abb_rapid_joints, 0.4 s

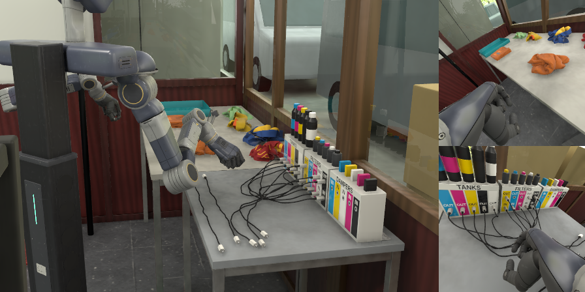R joints 64 27 -80 108 -12 -99 108, 477 -304 92, 41 9 -91, 11 -99 -5, 7, tips 18 31 106, 18 63 108, 6 44 74, -10 40 66, -21 39 60. L joints 79 69 -88 123 44 -75 72, 451 267 195, 11 -23 -97, -91 -42 0, 7, tips 18 -31 106, 18 -63 108, 7 -44 74, -10 -40 66, -21 -40 59. Torso joints 607. Base. Camera -1058 -1282 692, 80 54 -28, 56 -83 0
T_ROB_R: MoveAbsJ [63.8,27.2,-80.0,107.9,-11.9,-98.6,107.9], vmax, fine, tool0;
T_ROB_R: g_MoveTo 7.3;
T_ROB_R: Set_thumb [17.8,30.9,106.4];
T_ROB_R: Set_index [17.7,62.7,107.8];
T_ROB_R: Set_middle [6.5,43.6,74.3];
T_ROB_R: Set_ring [-9.7,40.4,66.1];
T_ROB_R: Set_little [-21.2,38.9,59.7];
T_ROB_L: MoveAbsJ [79.1,69.3,-88.3,123.2,44.0,-75.5,72.2], vmax, fine, tool0;
T_ROB_L: g_MoveTo 7.2;
T_ROB_L: Set_thumb [17.7,-31.3,106.1];
T_ROB_L: Set_index [17.8,-63.3,107.7];
T_ROB_L: Set_middle [6.7,-43.8,74.0];
T_ROB_L: Set_ring [-10.2,-40.0,66.1];
T_ROB_L: Set_little [-21.0,-39.5,59.1];
Set_torso [606.7];
Set_base [0.0,0.0,0.0];

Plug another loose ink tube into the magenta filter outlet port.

T_ROB_R: MoveAbsJ [65.3,25.5,-95.1,106.6,-11.7,-84.4,99.7], vmax, fine, tool0;
T_ROB_R: Set_thumb [17.2,30.5,107.0];
T_ROB_R: Set_index [17.7,62.4,107.8];
T_ROB_R: Set_middle [6.4,43.7,74.7];
T_ROB_R: Set_ring [-9.7,40.5,66.3];
T_ROB_R: Set_little [-21.1,39.5,59.2];
T_ROB_L: MoveAbsJ [79.2,69.1,-88.5,123.2,43.8,-75.3,72.3], vmax, fine, tool0;
T_ROB_L: g_MoveTo 6.9;
T_ROB_L: Set_thumb [17.6,-30.8,106.0];
T_ROB_L: Set_index [18.2,-63.5,108.3];
T_ROB_L: Set_middle [6.6,-43.5,73.2];
T_ROB_L: Set_ring [-10.2,-40.0,66.0];
T_ROB_L: Set_little [-21.5,-39.6,58.6];
Set_torso [607.8];
